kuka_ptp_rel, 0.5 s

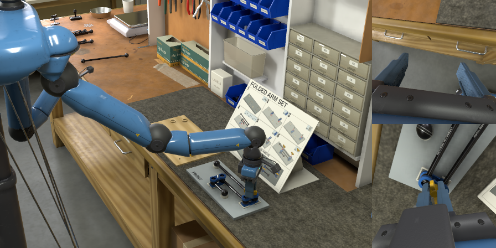R joints 30 47 49 0 -95 -154, 609 -518 62, 0 0 -100, 83 56 0, 16. L joints 29 -12 132 0 -85 146, 419 402 101, 51 29 -81, 0 -94 -33, 94. Torso joints 807. Base. Camera -434 -1686 1192, 48 73 -48, 83 -55 0

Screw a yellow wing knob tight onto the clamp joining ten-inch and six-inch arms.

R: PTP_REL {A1 -0.04, A2 -0.33, A3 0.63, A4 -0.07, A5 -0.16, A6 54.05}
R: GRIP(0.0)
